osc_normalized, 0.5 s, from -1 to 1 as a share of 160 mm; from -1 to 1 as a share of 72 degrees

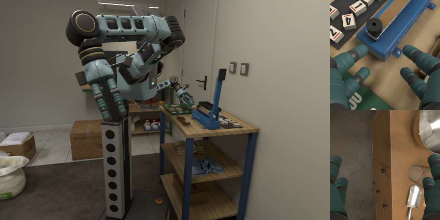R 164 -655 320, 40 -14 -91, 38 -88 30, 112, tips 19 -66 131, 19 66 131, -19 66 131, -19 -66 131. L 305 414 103, 63 -36 -69, -49 -87 0, 45, tips 19 31 131, 19 -31 131, -19 -31 131, -19 31 131. Base. Camera 369 -1118 468, -16 95 -27, 99 17 2

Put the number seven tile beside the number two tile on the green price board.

[0.000, 0.000, 0.000, 0.000, 0.000, 0.000, -1.00, 0.000, 0.000, 0.000, 0.000, 0.000, 0.000, 0.000, 0.000, 0.000, 0.000, 0.000, 0.000, 0.470, -0.137, 0.256, -0.001, -0.001, -0.190, 0.19, 0.000, 0.000, 0.000, 0.000, 0.000, 0.000, 0.000, 0.000, 0.000, 0.000, 0.000, 0.000, 0.000, 0.000, 0.000]
